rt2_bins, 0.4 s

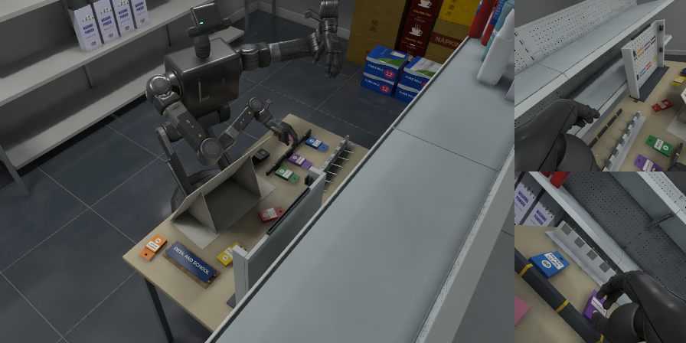R 370 205 57, 36 9 -93, 81 46 36, 19, tips 17 47 122, 21 87 126, 4 76 125, -9 33 67, -19 34 61. L 410 318 422, 0 -33 -94, -97 22 -8, 96, tips 15 12 123, 21 -106 124, 4 -106 125, -13 -107 122, -28 -104 102. Base. Camera 1405 -706 1279, -57 41 -71, 58 81 0

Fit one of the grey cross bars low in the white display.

0 125 128 103 129 130 130 212 128 128 128 128 126 127 128 128 128 128 128 128 128 128 128 128 128 128 128 128 128 0 128 128 128 128 128 128 128 128 128 128 128 128 128 128 128 128 128 128
